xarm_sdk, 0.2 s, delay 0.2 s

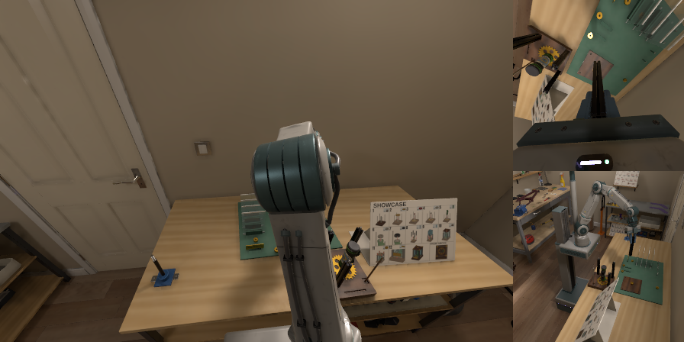R 548 -113 370, 19 -20 -96, 77 63 1, 20. Base. Camera 12 142 811, 83 -7 -55, -9 -100 0
arm.set_servo_cartesian([548.2, -112.8, 369.6, 179.1, 16.0, 129.1])
arm.set_gripper_position(153)
base.move(0.0, 0.0, 0.0)

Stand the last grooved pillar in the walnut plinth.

arm.set_servo_cartesian([460.3, -200.6, 374.2, 179.6, 16.1, 113.4])
arm.set_gripper_position(68)
